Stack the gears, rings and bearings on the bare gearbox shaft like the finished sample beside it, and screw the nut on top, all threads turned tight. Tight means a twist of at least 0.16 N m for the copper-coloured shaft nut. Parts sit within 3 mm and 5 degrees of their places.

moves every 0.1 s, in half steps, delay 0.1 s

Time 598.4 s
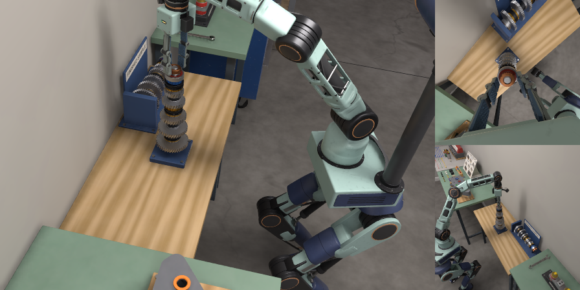C543 R486689541500600500556500583048e564640506

R500500500502400501500
R500502500500398500500
R502500501500398500500
R500500500500396500500
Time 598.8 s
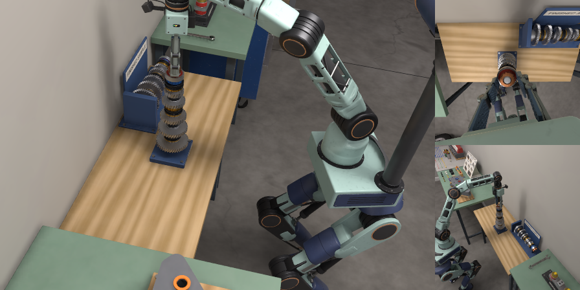C543 R486689541499600500482500598048e566638509

R500500500500396500500e504494511
R499500502500396500500
R500500500500398500500
R500500500500404500500
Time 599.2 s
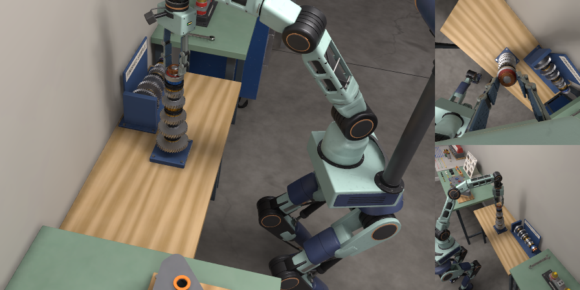C543 R486689540499600500412499548048e568636513

R500500500500442500500
R501500498500480500500
hold
hold
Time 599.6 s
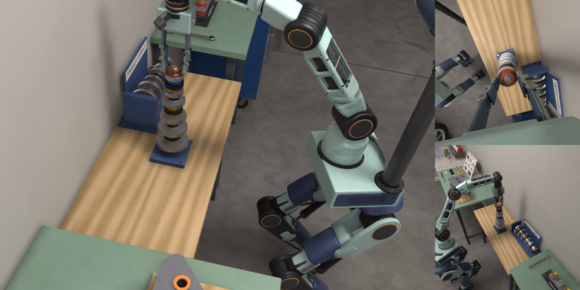C543 R486689540499600499403499523048e568636514

R502500501500500500479
hold
R500500500
hold
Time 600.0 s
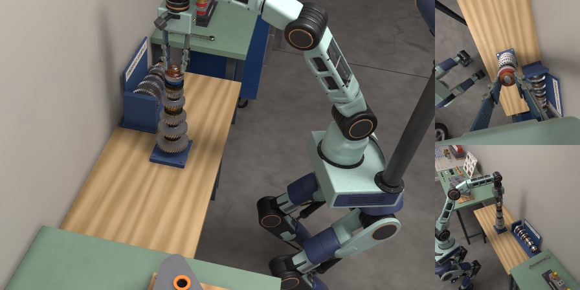C543 R486689540499600500403499523034e569636514

R500500500500508500500
R500500500500544500500
R500500500500584500500
R500500500500600500504e492508480
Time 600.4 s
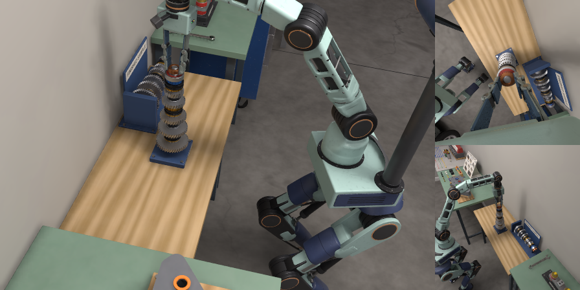C543 R486689540499600500411499545034e569636513

R500500500500602500500
R500500500500604500500
R500498500500604500500
R500498500500602500500
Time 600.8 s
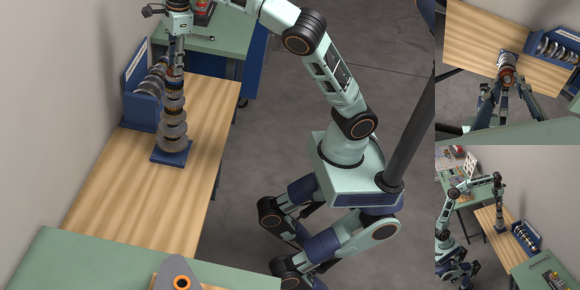C543 R486689540499600500468500595034e567637510

R500498500500602500500e488512483
R500498500500602500500
R499498502500604500500
R499498502500602500500
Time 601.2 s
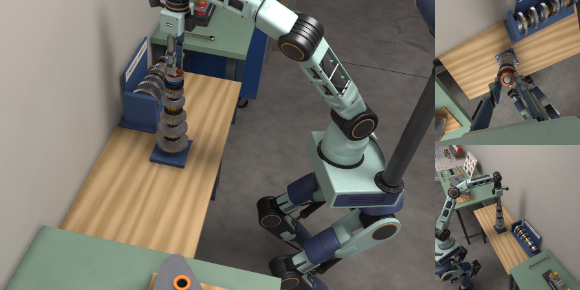C543 R486689540500600500544500590034e565639506

R499498502500602500500
R499496502500602500500e486514487
R501496503500602500500
R501496503500602500500
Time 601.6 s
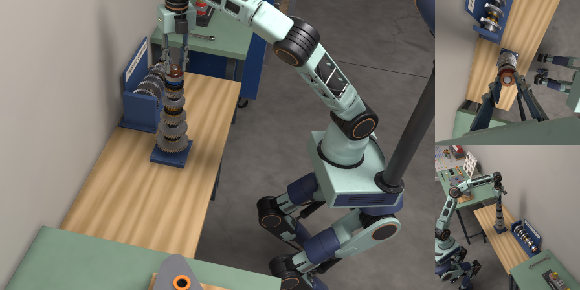C543 R486689540500600499594500533034e563642504

R501496503500604500500
R502496501500604500500e489514486
R502496501500604500500
R502496501500606500500
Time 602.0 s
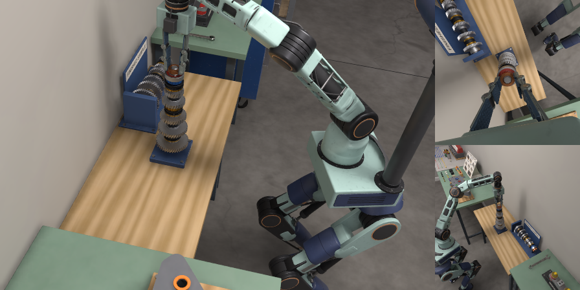C543 R486690540500600499590500457034e561644501

R502494501500604500500
R502494501500602500500e487516489
R502494501500602500500
R503494499500604500500
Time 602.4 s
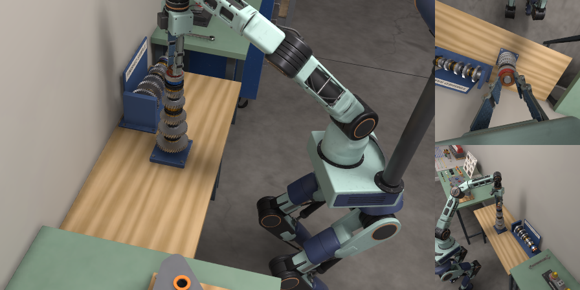C543 R485690540499600499533499406034e558647498

R503494499500594500500
R503494499498560499500
R503494499498520499500
hold
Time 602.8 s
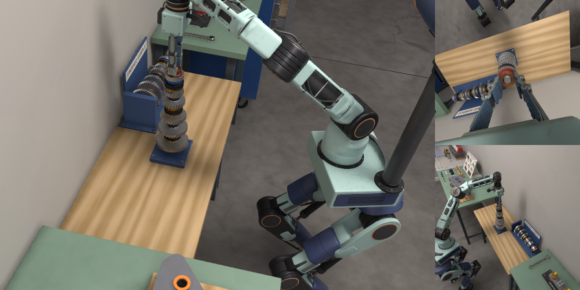C543 R486690541499600499478499402034e557650497

hold
R503494499500500500514
hold
hold
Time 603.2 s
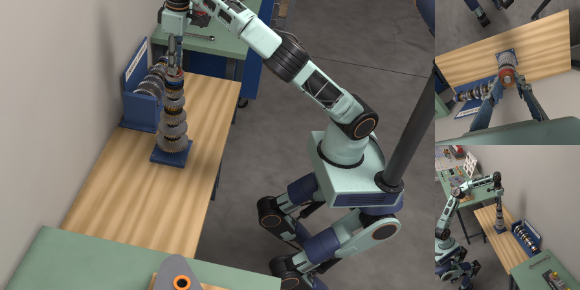C543 R486689540499600499477499403039e557650497

hold
R500502500500492500500
R500500500500456500500e500500504
R500500500501418498500
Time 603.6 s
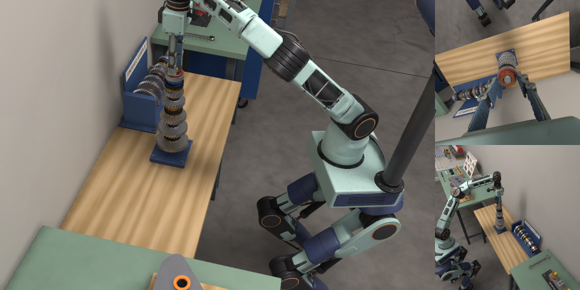C543 R486689540499600499484499401048e557649497

R499502502501400498500e515476519
R500500500500396500500
R500500500500396500500
R500502500500398500500
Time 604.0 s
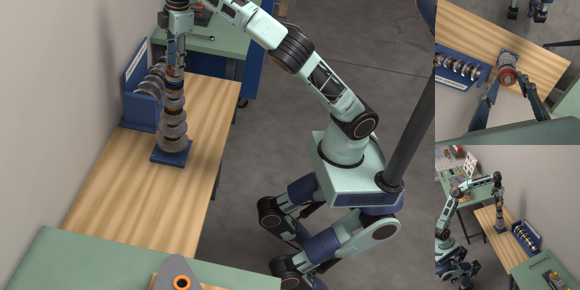C543 R486689540500600499556499417048e559646500

R500500500500398500500
R500498500500396500500e509490509
R500500500500396500500
R500502500500396500500
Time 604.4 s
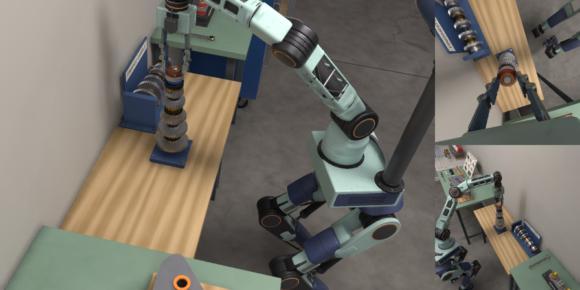C543 R486689540500600500598500481048e562643503

R502500501499398502500
R500500500500398500500e510492511
R500500500500396500500
R498500499500398500500
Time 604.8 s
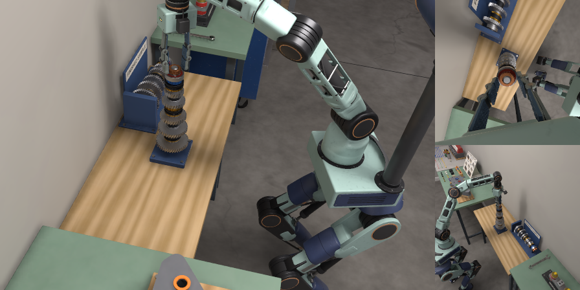C543 R486689540500600500583500556048e564640506

R500498500500396500500
R500500500500396500500e508492511
R500500500500398500500
R500500500500398500500
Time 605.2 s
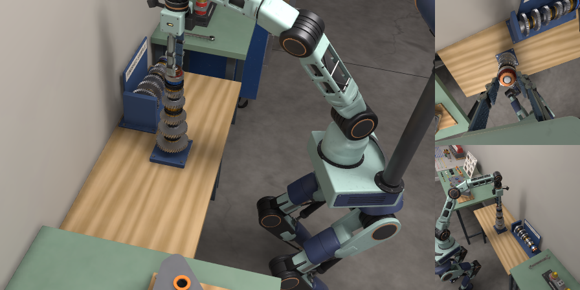C543 R486689540500600500519500598048e566638509

R501502503500398500500
R502500501500398500500
R500500500500398500500e507494508
R498500499500396500500
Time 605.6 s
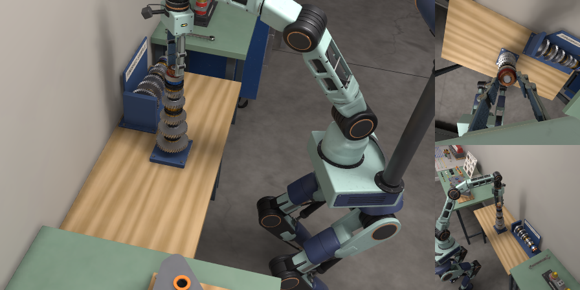C543 R486689541499600500437500577048e568636513

R498502499500398500500
R500500500500402500500
R502500501500440500500
R500500500500480500500
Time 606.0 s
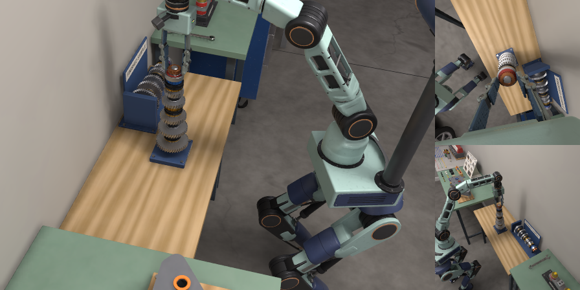C543 R486689540499600500403499526048e569635515

hold
R500500500500500500479
hold
hold
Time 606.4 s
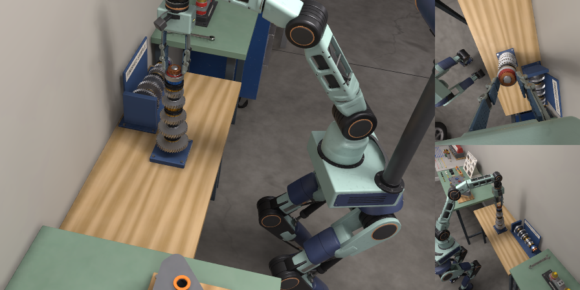C543 R486689540499600500402499522041e569635515

hold
R501500498500508500500
R501500498500544500500
R500500500500584500500e494506484
